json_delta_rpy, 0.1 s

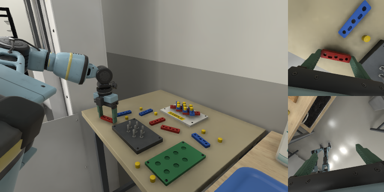R 415 -379 296, 0 0 -100, 0 -100 0, 110. L 144 672 20, 0 0 -100, 83 -56 0, 81. Base. Camera 317 -4 388, 0 93 -36, 100 -1 -2

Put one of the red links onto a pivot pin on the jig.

{"left": {"position": {"x": 1.8, "y": -1.0, "z": 12.1}, "rotation": {"roll": 0.1, "pitch": 0.0, "yaw": -0.6}, "grip": 0.65}}
